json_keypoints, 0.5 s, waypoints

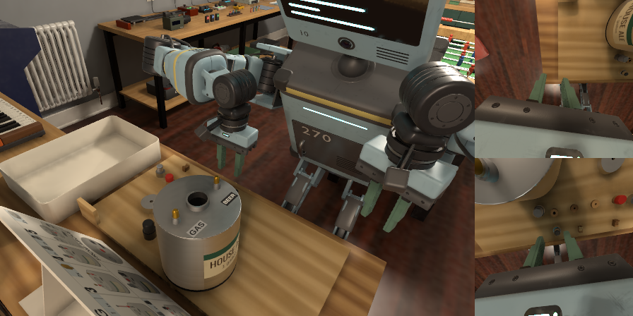R 411 -158 962, 1 0 -100, 2 -100 1, 38. L 476 184 1076, 0 0 -100, -27 -96 0, 30. Base. Camera 889 169 1432, -67 -43 -61, -57 82 5
{"right": {"points": [409.0, -157.3, 1082.1, 410.2, -128.7, 962.0, 411.4, -187.0, 962.3]}, "left": {"points": [475.7, 183.5, 1196.0, 469.2, 160.0, 1075.9, 482.8, 208.0, 1076.1]}, "base": [0.0, 0.0, 0.000]}

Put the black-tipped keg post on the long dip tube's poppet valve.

{"right": {"points": [372.1, -162.0, 1000.6, 372.7, -133.3, 880.5, 373.4, -191.6, 880.7]}, "left": {"points": [476.1, 183.5, 1195.9, 469.6, 160.1, 1075.8, 483.2, 208.1, 1076.0]}, "base": [-0.2, -0.1, 0.000]}
